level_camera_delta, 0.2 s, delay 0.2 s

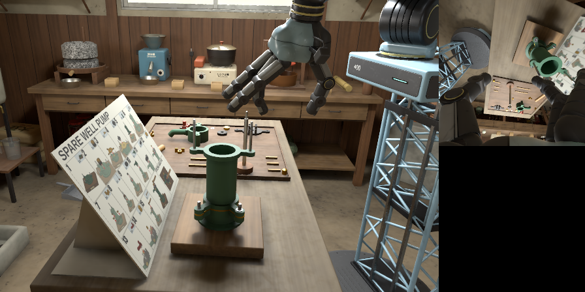R 149 202 738, -6 98 18, -98 -2 -17, 85, tips 0 -56 177, 30 125 156, 0 53 178, -30 125 157. Base. Camera 1392, 1 37 93, 100 -2 0

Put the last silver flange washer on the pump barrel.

R470482635497520500533t500482499i500500500m500518500r500500500 B500500500
